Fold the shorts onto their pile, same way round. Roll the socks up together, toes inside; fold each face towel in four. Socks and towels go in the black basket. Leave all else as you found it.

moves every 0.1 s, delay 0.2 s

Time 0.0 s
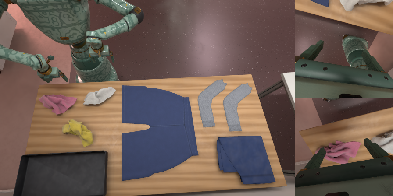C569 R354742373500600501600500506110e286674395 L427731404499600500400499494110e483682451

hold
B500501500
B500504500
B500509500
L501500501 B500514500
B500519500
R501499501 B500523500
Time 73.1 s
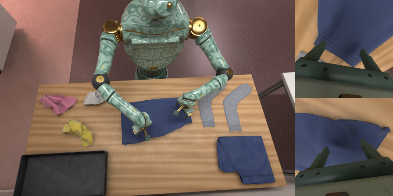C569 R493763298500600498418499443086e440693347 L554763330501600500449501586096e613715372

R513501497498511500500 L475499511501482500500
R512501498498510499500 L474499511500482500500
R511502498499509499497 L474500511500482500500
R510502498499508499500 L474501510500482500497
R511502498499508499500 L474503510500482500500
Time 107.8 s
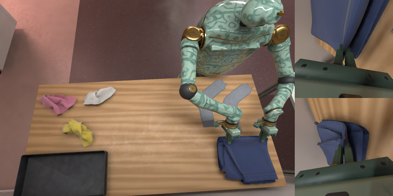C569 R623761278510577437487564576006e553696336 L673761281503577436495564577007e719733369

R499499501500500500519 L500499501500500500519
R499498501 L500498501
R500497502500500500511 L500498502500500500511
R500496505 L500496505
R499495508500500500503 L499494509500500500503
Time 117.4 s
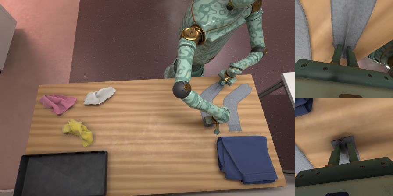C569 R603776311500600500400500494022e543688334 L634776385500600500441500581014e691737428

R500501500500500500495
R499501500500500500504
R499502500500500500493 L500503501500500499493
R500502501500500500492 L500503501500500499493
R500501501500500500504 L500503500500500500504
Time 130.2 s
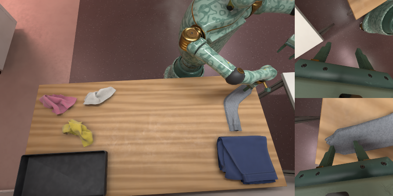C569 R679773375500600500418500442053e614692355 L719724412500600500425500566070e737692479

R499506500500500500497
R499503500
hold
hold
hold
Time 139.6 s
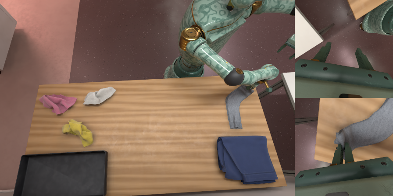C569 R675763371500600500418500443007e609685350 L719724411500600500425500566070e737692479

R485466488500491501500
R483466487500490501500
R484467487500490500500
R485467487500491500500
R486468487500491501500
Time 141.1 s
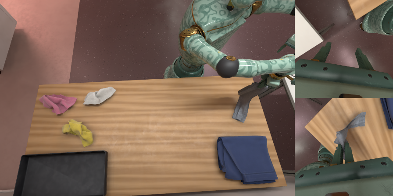C569 R659712351500600500469500405007e586654345 L719724411500600500425500566070e737692479

R499477492499482500500
R499480494500482501500
R499481495500481501500
R500482495500481500500
R500482495499482500500
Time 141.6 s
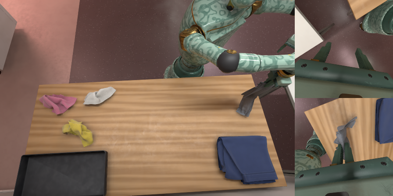C569 R658700347500600500503500400007e585648348 L719724411500600500425500566070e737692479

R500483496499482500500
R500483496500481500500
R500484496500482500500
R500486496500482500500
R500486497500482501500
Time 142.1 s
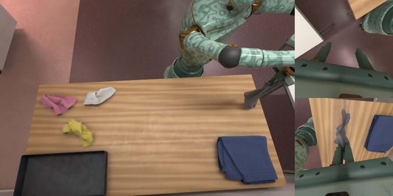C569 R658691344500600500537500407007e586644352 L719724411500600500425500566070e737692479

R501486497500481501500
R501487498500481500500
R501489498499482500500
R501490498499482500500
R502491499500482500500
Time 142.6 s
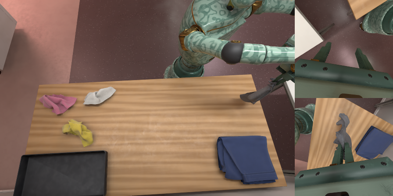C569 R659684342500600500566500425007e588641355 L719724411500600500425500566070e737692479

R502493500500486500500
R501496500500490500500
R500498501
R499499501500498500500
hold
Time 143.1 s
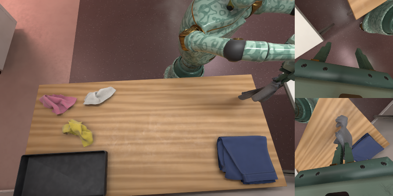C569 R660681342500600500583500444007e590640357 L719724411500600500425500566070e737692479

R500499500
hold
hold
hold
hold
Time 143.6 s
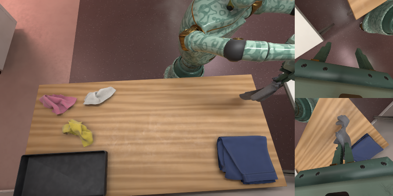C569 R660680342500600500583500445007e590640357 L719724411500600500425500566070e737692479

hold
hold
hold
hold
hold
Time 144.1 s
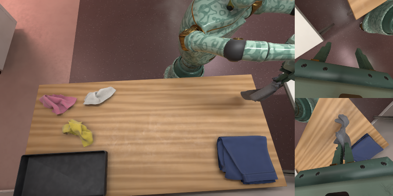C569 R660680342500600500583500445007e590640357 L719724411500600500425500566070e737692479

hold
hold
hold
hold
hold
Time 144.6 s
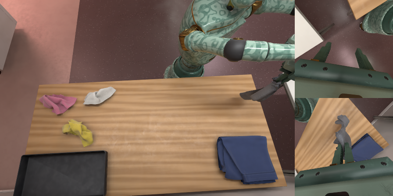C569 R660680342500600500583500445007e590640357 L719724411500600500425500566070e737692479

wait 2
B499496499
B499490495
B499484491
B498477488
B497471485
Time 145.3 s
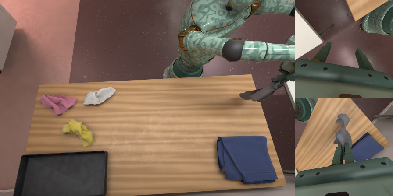C569 R657680340500600500583500444007e588640356 L717724409500600499426500567070e735692477

B497465481
B496459477
B495454475
B494450473
R498499501 B494446470
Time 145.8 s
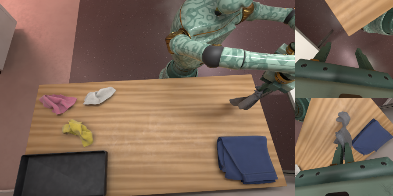C569 R632680328500600500579500438007e567640349 L697724392500600500430500572070e721692460

B494442468
B494439467
B493437466
B492435465
B492434464
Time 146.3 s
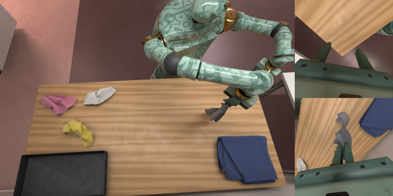C569 R593680313500600500572500431007e527640340 L664724370500600500438500579070e694692433

B493433463
B493434464
B493434464
B493435465
B493439467
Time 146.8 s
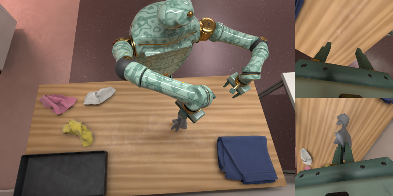C569 R536681298500600500561500421007e480640335 L615724345500600500450500587070e657692405

B493441468
B494445470
B495448472
B495454475
B495459477
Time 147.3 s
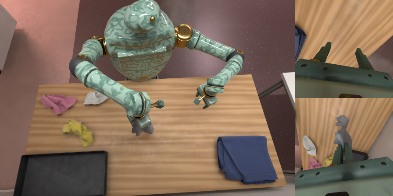C569 R488680293500600500551500414007e436640336 L572724330500600500461500592070e620692384

B496464480
B497470483
B498476487
B499482491
B499489494
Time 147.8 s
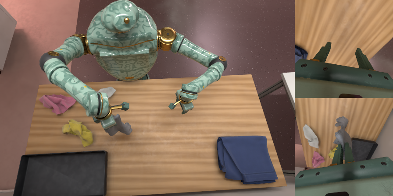C569 R458680292500600500545500410007e407640340 L544724323500600500468500595070e595692373

hold
hold
hold
hold
hold
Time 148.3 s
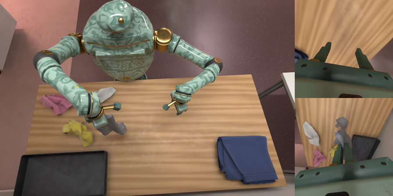C569 R453680293500600500543500410007e400640342 L539724322500600500470500595070e589692370

hold
hold
hold
hold
hold
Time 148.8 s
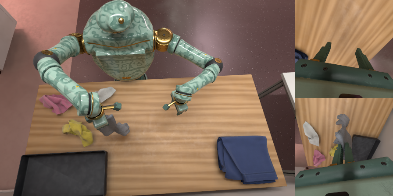C569 R453680293500600500543500410007e400640341 L539724322500600500470500595070e589692370

hold
hold
hold
hold
hold
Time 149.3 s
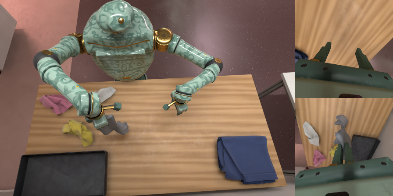C569 R453680293500600500543500410007e400640341 L539724322500600500470500595070e589692370

hold
hold
hold
L500500499499501499500
L500501497498502499500
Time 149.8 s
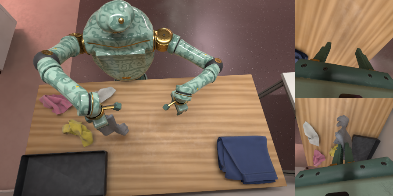C569 R453680293500600500543500410007e400640341 L539724322500600500470500595070e589692370

L500501495497503498500e500499499
L500502492495504497500e500497499
L500502490494505497500e499497499
L499502488493506496500e499498498
L499502486491508495500e499498498
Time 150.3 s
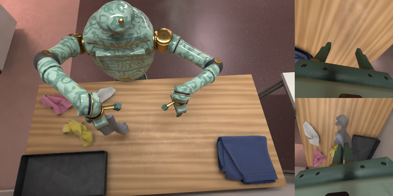C569 R453680293500600500543500410007e400640341 L539725319503600494475507597070e589692370

L499501484490510494500e499498498
L499499481488511493500e499496498
L498499479487513492500e498496497
L497497476486515491500e498496497
L496495474485517489500e498496497
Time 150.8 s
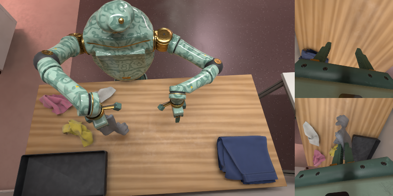C569 R453680293500600500543500410007e400640341 L539726310511596475493526596070e588690368

L495492473483519488500e499496498
L493488472482521486500e499495498
L490485471481523484500e498495497
L486481472481525482500e496494496
L481477473480527479500e497494496
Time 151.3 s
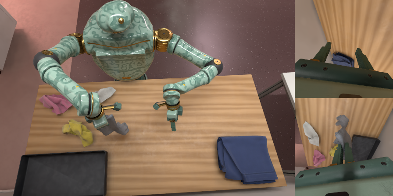C569 R453680293500600500543500410007e400640341 L536722295517581444533549581070e587688366

L478473475478528476500e498494497
L474470478477528475500e499494498
L470466483476528473500e498494498
L466462487474528472500e498495498
L464459492472526471500e498496498
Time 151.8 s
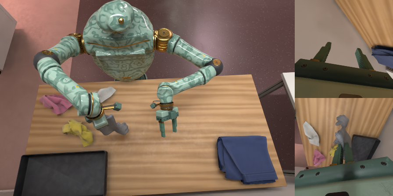C569 R453680293500600500543500410007e400640341 L525709282508547412583545532070e585684364

L464457497471524471500
L464456502470522472500
L466456507468520473500
L467456512467517473500e501504501
L469458517466514474500e500506500
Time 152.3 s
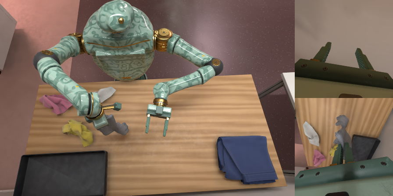C569 R453680293500600500543500410007e400640341 L506687279478500402597495478070e584682363

L471463521466512474500e501505501
L472469525466511473500e503505503
L473475527465509472500e502505502
L474483528466506472500e501505501
L475491528466505472500e501505501
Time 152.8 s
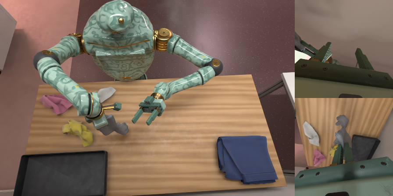C569 R453680293500600500543500410007e400640341 L490668290447464423574436480070e584684363

L477497528466503471500e500505501
L480504525467501471500e500505501
L482509521468500472500e502504502
L485514517469499473500e502504502
L487516514470498474500e501503501
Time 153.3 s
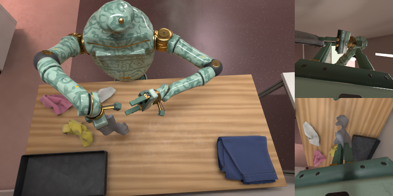C569 R453680293500600500543500410007e400640341 L478666304423460451531409527070e585686364

L490518510472497476500e501503501
L492519506473496476500e501503501
L495519503474496477500e500502501
L497519500476496480500e501501501
L499518497478495481500e500501500
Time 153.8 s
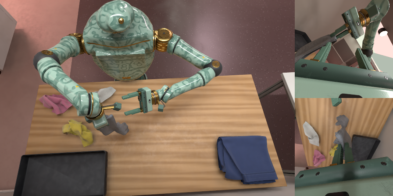C569 R453680293500600500543500410007e400640341 L472676309410476464489432573070e585688364

L500516496480495482500e500501500
L501513495482495484500
L502512494483495486500
L503510494485496488500
L503508494487496489500
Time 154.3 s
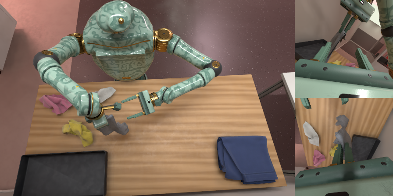C569 R453680293500600500543500410007e400640341 L472685306408492462465472590070e586689365

L503506495490497491500
L503505496492497493500
L502503496494498495500
L501502498496499497500
hold
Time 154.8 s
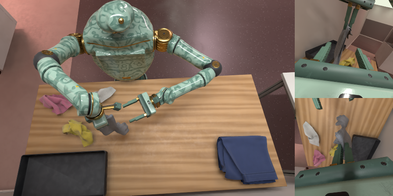C569 R453680293500600500543500410007e400640341 L474689303410499457457497590070e586689365

hold
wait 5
R504500502
R509500504
R513501506
R516501507
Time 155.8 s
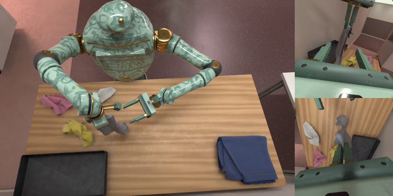C569 R453681293500600500543500410007e401640341 L474689303410500457457500590070e586689365

R517502508
R518502508
R518501508
R518501508
R517502508
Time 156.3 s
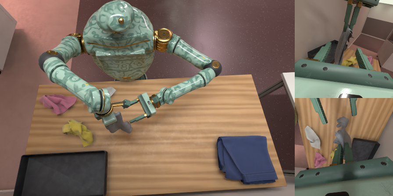C569 R462682296500600500543500410007e406640341 L474689303410500457457500590070e586689365

R517502508
R518501507
R518501507
R518501508
R517501508
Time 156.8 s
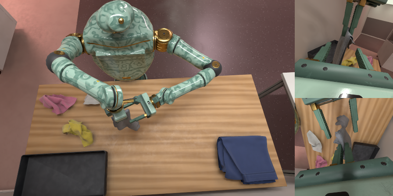C569 R471683300500600500543500410007e413641342 L474689303410500457457500590070e586689365

R513501506
R509501504
R504500502
hold
hold
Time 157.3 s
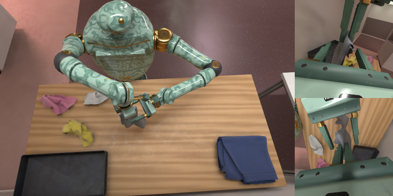C569 R479683303500600500543500410007e419642343 L474689303410500457457500590070e586689365

hold
hold
hold
R499499501
hold
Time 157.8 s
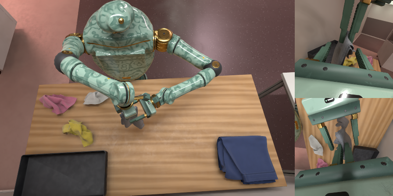C569 R479684303500600500543500410007e419642343 L474689303410500457457500590070e586689365

hold
hold
hold
hold
hold
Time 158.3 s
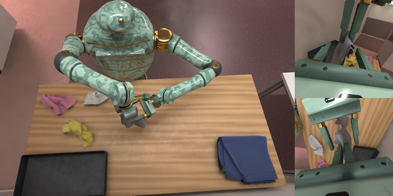C569 R479683303500600500543500410007e419642343 L474689303410500457457500590070e586689365

hold
hold
hold
hold
hold
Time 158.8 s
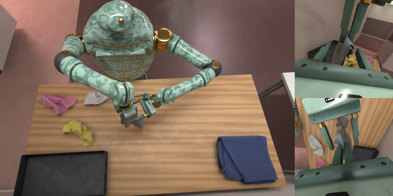C569 R479683303500600500543500410007e419642343 L474689303410500457457500590070e586689365

hold
hold
hold
hold
hold
